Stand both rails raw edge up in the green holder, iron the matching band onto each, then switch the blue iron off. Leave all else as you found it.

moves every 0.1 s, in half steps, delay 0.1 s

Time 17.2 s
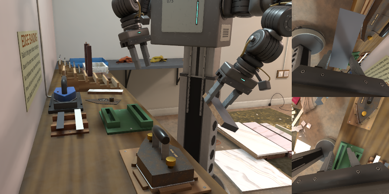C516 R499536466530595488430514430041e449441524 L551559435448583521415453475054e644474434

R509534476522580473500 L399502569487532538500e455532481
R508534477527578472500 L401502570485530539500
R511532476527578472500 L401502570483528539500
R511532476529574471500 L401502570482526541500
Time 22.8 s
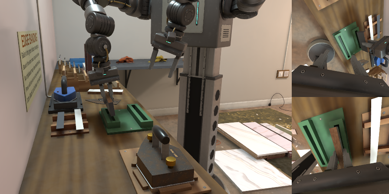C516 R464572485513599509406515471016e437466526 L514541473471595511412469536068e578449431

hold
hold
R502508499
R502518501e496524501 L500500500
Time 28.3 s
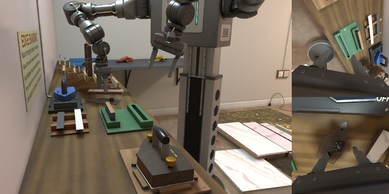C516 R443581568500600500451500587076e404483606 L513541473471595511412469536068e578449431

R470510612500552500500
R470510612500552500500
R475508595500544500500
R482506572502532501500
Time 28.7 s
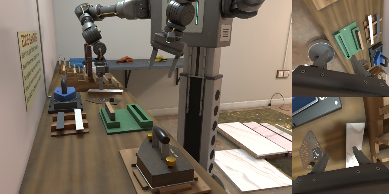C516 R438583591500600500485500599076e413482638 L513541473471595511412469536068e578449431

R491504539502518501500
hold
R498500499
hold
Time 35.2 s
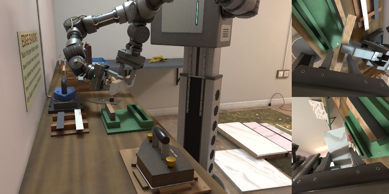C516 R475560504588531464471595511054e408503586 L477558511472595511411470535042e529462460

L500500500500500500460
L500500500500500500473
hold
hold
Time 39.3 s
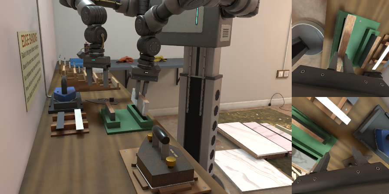C516 R448563516500600500407500538068e414464557 L494572495484599500405485471017e535472452

L499520498499500502500
L501524498
L501518498
L505510497
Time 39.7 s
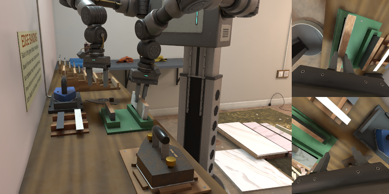C516 R448563516500600500407500538068e414464557 L494575494483599499406484471017e535474452

L507506496501500496500
L505506495501498488500
R500500500 L499508498499498481500
L496508499500500479500
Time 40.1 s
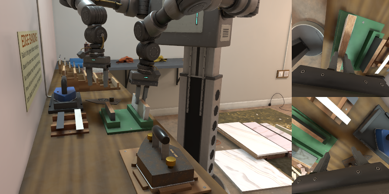C516 R448563516500600500407500538068e414464557 L495577494488599500405488471017e535476452

L496508499501500482500
L496508499501500488500
L498508499
L498504499501500498500
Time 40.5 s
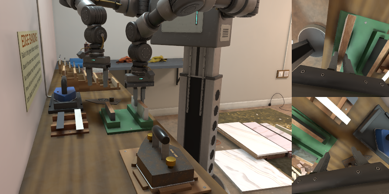C516 R448563517500600500407500538068e413464557 L494579494499600500404499471017e531476457

hold
hold
hold
L500508500
L500518500
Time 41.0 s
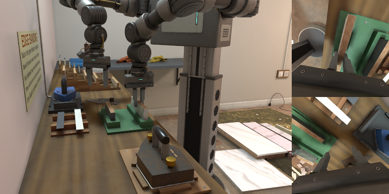C516 R448563516500600500407500538068e413464557 L494579493500600500404500471017e530477457

L500522500
L500516500
L500508500
hold
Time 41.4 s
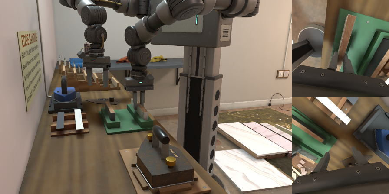C516 R448563516500600500407500538068e413464557 L494582493499600500404500471017e530479457

hold
hold
R500500500500500500470 L500506500498500499522
hold
hold
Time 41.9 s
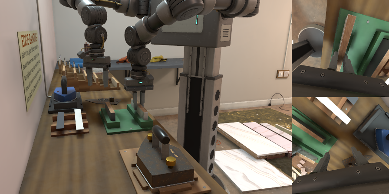C516 R448563517500600500407500538062e413464557 L494582493500600500404500471017e530479457

hold
hold
hold
R498502491500496500500 L502488501
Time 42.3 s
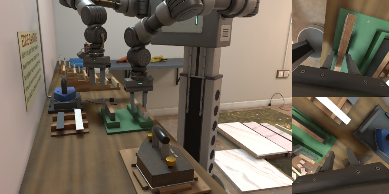C516 R448563516500600500407500538038e413464557 L493583493500600500404500471039e530480458

R494508477500490500500 L502470501
R489518459500482500500 L502450499e504458493
R486524446500474500500 L508438494e509444490
R483528435500468500500 L526438482
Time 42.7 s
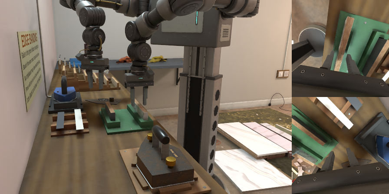C516 R447565512500600500405500532038e415465554 L494578494500600500404499471039e530476457

R482528432500468500500 L553450465
R482530432500468500500 L576462451
R482530431499468502500 L587468443
R482528431499468502500 L589468442
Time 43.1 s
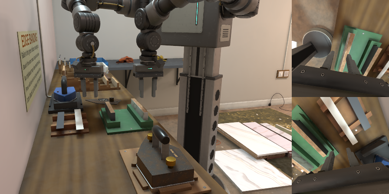C516 R442572498501600501400501507038e419469546 L505567486499600499404499471039e538467449

R484528431498468499500 L589470444e587466443
R482530432498468499500 L589468444e591464449
R482530432498468501500 L589470444e594468456
R482528439499470502500 L589470442e604470457
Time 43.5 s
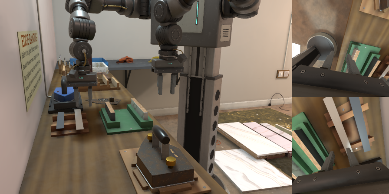C516 R439578484501600500401501485038e427474536 L522560475499600500404499471039e556460438

R487520449499476502500 L589470442e608474462
R491512466500484500500 L581472450e602476471
R496504486498492499500 L563478462501500498500e583482480
L540486476e553488490
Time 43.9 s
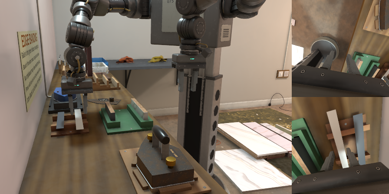C516 R437581475500600501404500471038e435478527 L539555464499600500404499471039e577455430

hold
L502498499
hold
hold
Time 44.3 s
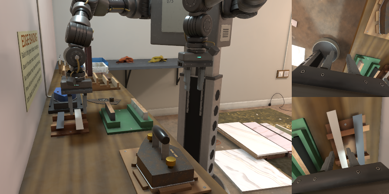C516 R436581475500600500405500470038e435478528 L543553462500600500404500471039e584453429

hold
R500500500
R500508500
R499520502500502500500
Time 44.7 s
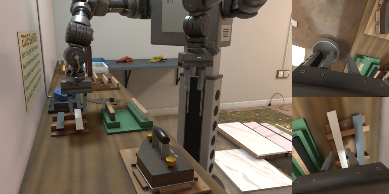C516 R436581475500600500405500470038e435478528 L543553462500600500404500471039e584453429

R499528502
R499530502
R502522501
hold
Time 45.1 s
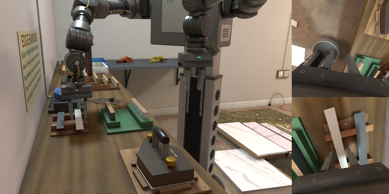C516 R436587475500600500404500471038e435482527 L543553461500600500404500471039e583453429

R500502500
hold
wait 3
R498500501
hold
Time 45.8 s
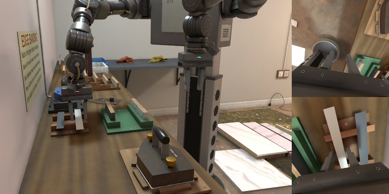C516 R436587475500600500404500471038e436483527 L543553462500600500404500471039e583453429

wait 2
R500498500500500500497
R500498500500500500496
hold
R500500500500500500497
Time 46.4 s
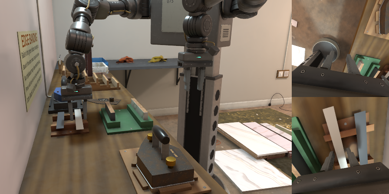C516 R436587475500600500404500471034e436482527 L543553462500600500404500471039e583453429

hold
R500500500500500500497
hold
R500500500500500500497
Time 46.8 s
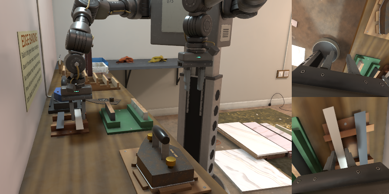C516 R436587475500600500404500471028e436482527 L543553462500600500404500471039e583453429

R502490501
R502470501
R515454504
R542450514
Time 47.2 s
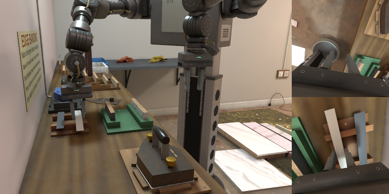C516 R436585475500600500404500471026e435481527 L543553461500600500404500471039e583453429

R571456522
R588462527
R599470532502500501500
R603478533
